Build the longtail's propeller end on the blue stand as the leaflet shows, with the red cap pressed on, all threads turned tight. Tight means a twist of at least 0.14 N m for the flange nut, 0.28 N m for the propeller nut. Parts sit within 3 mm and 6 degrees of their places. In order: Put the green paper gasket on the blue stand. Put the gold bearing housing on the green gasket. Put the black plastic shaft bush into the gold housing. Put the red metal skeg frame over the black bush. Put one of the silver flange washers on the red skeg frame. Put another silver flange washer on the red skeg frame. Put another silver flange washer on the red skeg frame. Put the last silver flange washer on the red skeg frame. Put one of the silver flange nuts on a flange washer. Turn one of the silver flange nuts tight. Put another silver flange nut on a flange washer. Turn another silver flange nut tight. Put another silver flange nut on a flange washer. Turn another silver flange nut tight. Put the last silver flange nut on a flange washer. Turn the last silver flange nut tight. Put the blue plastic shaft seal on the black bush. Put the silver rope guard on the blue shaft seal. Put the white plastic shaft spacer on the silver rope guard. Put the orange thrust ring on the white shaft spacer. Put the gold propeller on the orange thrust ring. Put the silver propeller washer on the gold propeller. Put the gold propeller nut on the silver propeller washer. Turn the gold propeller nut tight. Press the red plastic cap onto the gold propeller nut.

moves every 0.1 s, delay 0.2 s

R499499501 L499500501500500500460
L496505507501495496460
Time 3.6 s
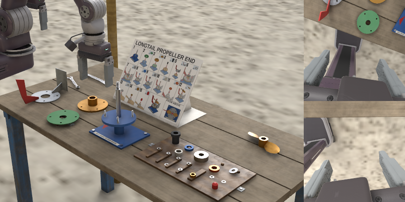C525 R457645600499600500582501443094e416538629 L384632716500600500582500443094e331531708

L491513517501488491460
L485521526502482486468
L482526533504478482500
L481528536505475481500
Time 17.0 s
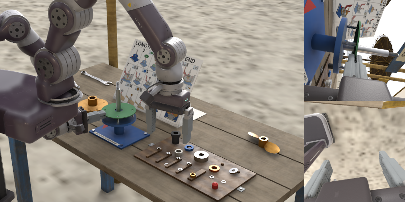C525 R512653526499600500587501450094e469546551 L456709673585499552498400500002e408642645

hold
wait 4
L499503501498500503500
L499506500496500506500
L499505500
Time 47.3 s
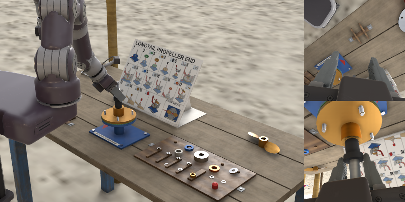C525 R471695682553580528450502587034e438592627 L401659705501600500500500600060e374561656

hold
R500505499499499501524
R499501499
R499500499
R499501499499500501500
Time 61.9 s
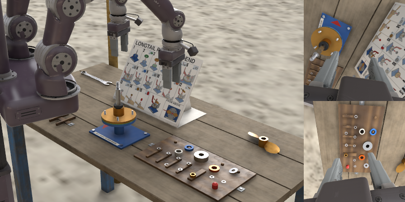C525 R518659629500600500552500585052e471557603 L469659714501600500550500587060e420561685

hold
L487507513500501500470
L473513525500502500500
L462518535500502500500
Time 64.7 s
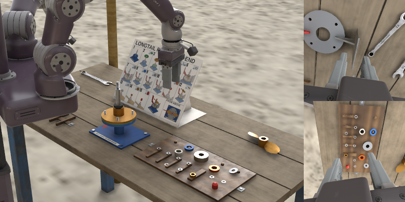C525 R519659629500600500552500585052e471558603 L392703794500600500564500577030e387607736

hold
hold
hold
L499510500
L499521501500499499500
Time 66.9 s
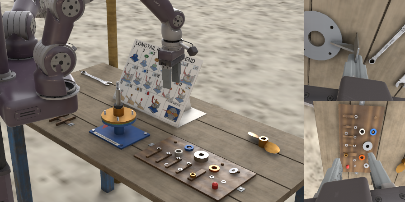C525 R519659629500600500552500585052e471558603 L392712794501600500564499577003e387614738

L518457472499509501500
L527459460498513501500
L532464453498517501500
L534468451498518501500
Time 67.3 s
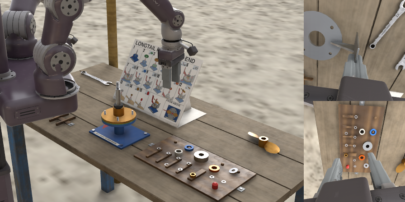C525 R519659629500600500552500585052e471558603 L399696785501600501572498569003e391593732

L534468451498518501500
L534468450498518501500
L535468450498519501500
L535468450498519501500
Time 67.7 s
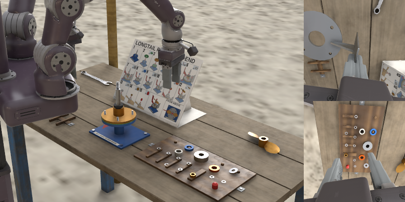C525 R519659629500600500552500585052e471558603 L414684765501600501588499547003e399576719

L535469450498518501500
L535470450499518501500
L535471450499519501500
L535472450499519501500
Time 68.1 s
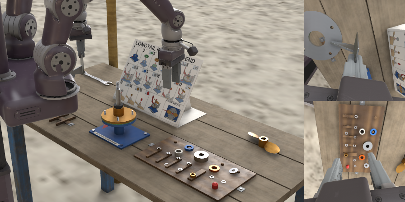C525 R519659629500600500552500585052e471558603 L429672744501600501597499522003e405563703

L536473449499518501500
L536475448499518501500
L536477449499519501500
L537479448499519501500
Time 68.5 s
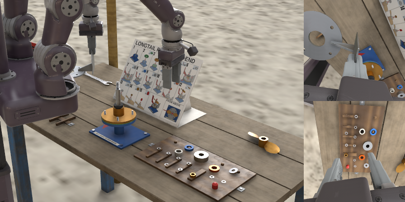C525 R519659629500600500552500585052e471558603 L444661723500600500600500496003e409555688

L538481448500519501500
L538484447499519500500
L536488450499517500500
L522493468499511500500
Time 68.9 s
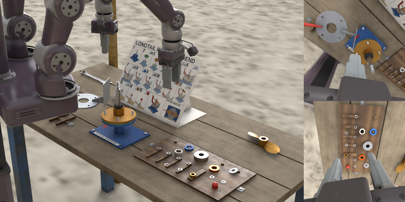C525 R519659629500600500552500585052e471558603 L461653698498600501594502466000e413552677

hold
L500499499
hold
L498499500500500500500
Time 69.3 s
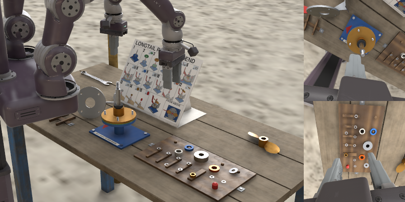C525 R519659629500600500552500585052e471558603 L465652693498600501591502459000e415552674

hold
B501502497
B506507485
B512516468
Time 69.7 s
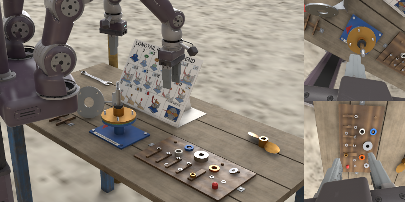C525 R519659628500600500553500585052e471558603 L465652693498600501591502459000e415552674

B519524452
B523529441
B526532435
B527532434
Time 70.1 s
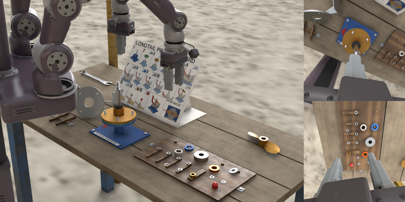C525 R522659623500600500565500576052e471558605 L478652695498600501584502446000e425552683

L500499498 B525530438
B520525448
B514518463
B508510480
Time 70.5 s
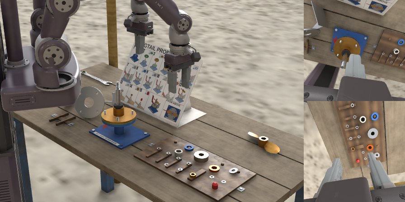C525 R525660617500600500577500564052e471558607 L495652695498600501574502432000e440552692

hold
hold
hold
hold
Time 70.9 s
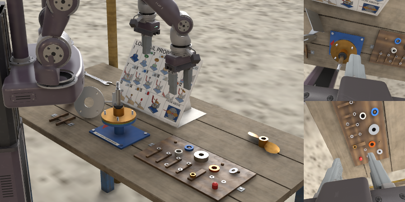C525 R525659615500600500578500563052e471558607 L496652694499600502572502431000e442552693

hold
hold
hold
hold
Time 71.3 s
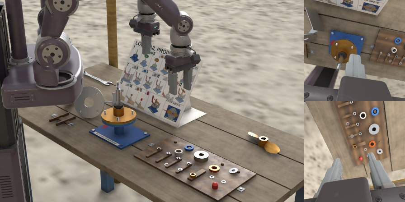C525 R525659616500600500578500563052e471558607 L496652694498600501572502431000e443552693

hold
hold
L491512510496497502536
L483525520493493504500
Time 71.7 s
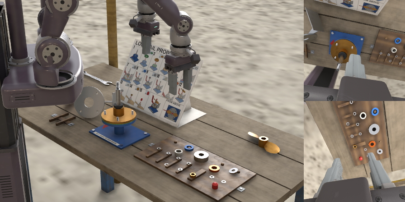C525 R525659616500600500578500563052e471558607 L496652694498600501572502431000e443552693

L477534528490490506500
L474538531488489506500
L473541533487488506500
L473541533488488505500
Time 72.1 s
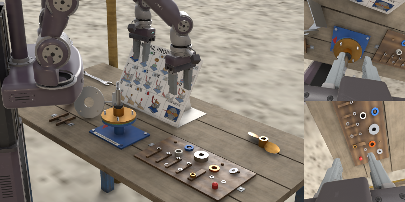C525 R525659616500600500578500563052e471558607 L488665705491599486580499441036e448557703

L473540532488488505500
L473540532487488504500
L474541532487489504500
L474541532487489503500
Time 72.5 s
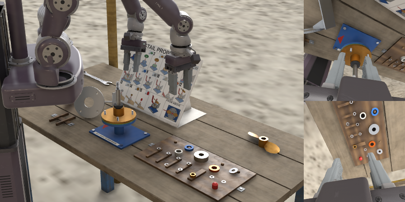C525 R525659616500600500578500563052e471558607 L477683719488593465590495457036e453570721

L475540532487488503500
L476539531487488502500
L478535528489490502500e488545543
L482528523491492501500e489537536
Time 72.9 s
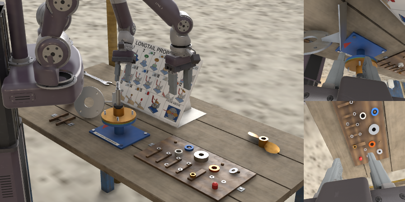C525 R525659616500600500578500563052e471558607 L467700733492583445596492474036e451591742

L489516513e494521521
L496506504499499500500e499508506
Le500500500
hold
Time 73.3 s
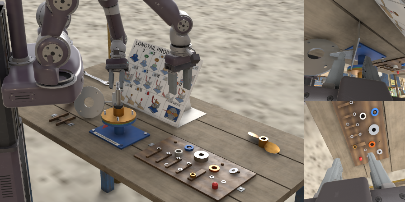C525 R525659616500600500578500563052e471558607 L462709740496578437598491482036e448601752

hold
hold
L500510498
Re501501500 L501521497e507517505
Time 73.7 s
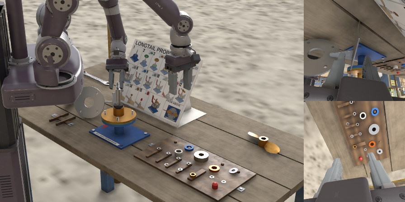C525 R525659616500600500578500563052e471558607 L463709740496578437598491482036e448601752

L502526496e509522507
Re500500500 L502526496501500500500e506523502
L502526495
L501524496
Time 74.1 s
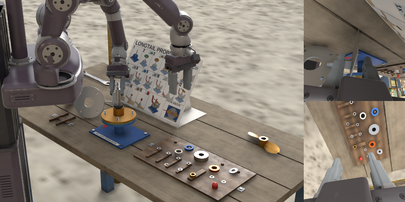C525 R525659616500600500578500563052e471558607 L463719738495578437598491482036e450610754

L500515497
hold
hold
L499499499
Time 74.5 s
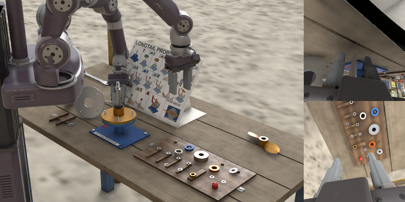C525 R525659616500600500578500563052e471558607 L464726738496578438598491482036e451617754

L499499499500500500464
hold
hold
hold
hold
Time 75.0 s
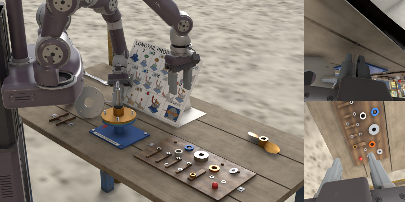C525 R525659616500600500578500563052e471558607 L464726737496578438598491482007e451617754

hold
L499495499
L499491499
L499488499
L499488499
L499491499
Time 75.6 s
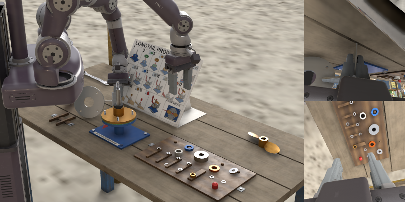C525 R525659616500600500578500563052e471558607 L464724738497579438598490482007e451614754

hold
hold
hold
hold
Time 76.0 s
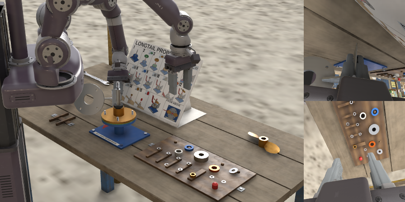C525 R525659616500600500578500563052e471558607 L464722738497578438598490482007e451612754

L499497498499500502500
hold
L499498498
hold
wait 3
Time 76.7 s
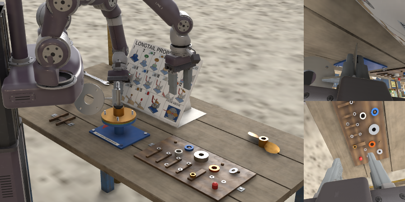C525 R525659616500600500578500563052e471558607 L464722737496578438598490482007e451612754

Le504497504
Le505496507
Re501501501 L499498499499500502500e506497508
Re500501500 L497498500500499502500e505496508
L493496505501499502500e499494507
L488494511503500502500
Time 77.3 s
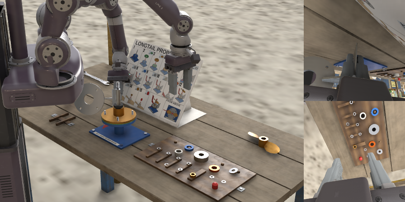C525 R525659616500600500578500563052e471558607 L464722738496578438598491482007e453611756

L482492517505500502500
L476490522507499502500
L472488527509499502500
L469487530511499502500
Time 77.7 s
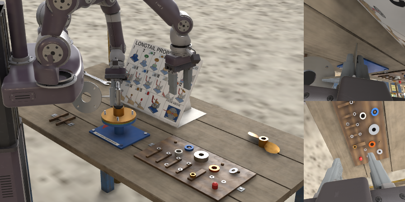C525 R525659616500600500578500563052e471558607 L458720743496582443598492483007e447606760

L469487530512499502500
L470487529512499502500
L472488528512499502500
L475488526512499502500
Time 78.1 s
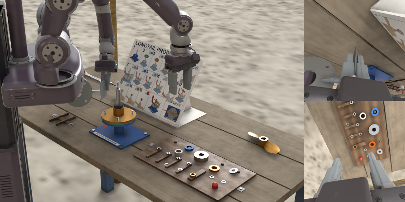C525 R525659616500600500578500563052e471558607 L446716756497590457598495483007e437596762

L477488523513499502500
L478489521513499502500
L481489519513499501500
L483489517513499501500
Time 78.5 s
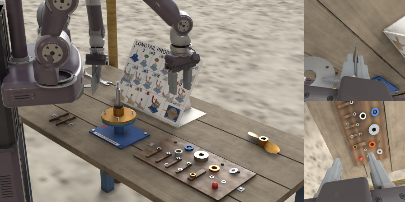C525 R525659616500600500578500563052e471558607 L435711769498597478599499484007e429589762

L486489513513499500500
L489489511513498500500
L492489508514498499500
L493488506515499499500e493490489
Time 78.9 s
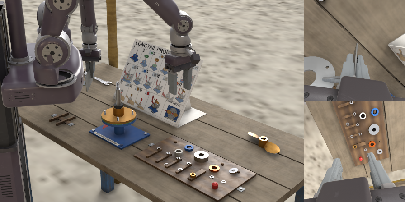C525 R525659616500600500578500563052e472558607 L429708775499600498599500485007e424583760

Re500500500 L494489505515499499500e493493487
L493489506516498501500e497495488
L491489507518499502500
L493494501517498500500
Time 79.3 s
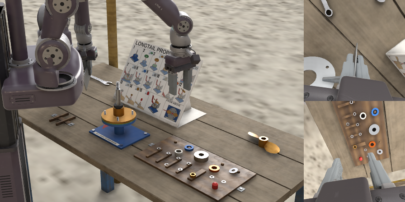C525 R525659616500600500578500563052e471558607 L427704779504597522599499486007e422579755

L494493502517498499500
L494494501517498499500
L495495501516498500500
L496496501515497500500
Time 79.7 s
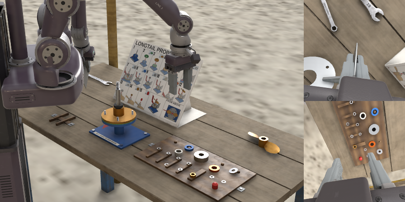C525 R525659616500600500578500563052e471558607 L425702780506588547599500488007e421582753

L497497501515497500500
L498497501514497500500
L497498500512497500500
L497499499511496501500
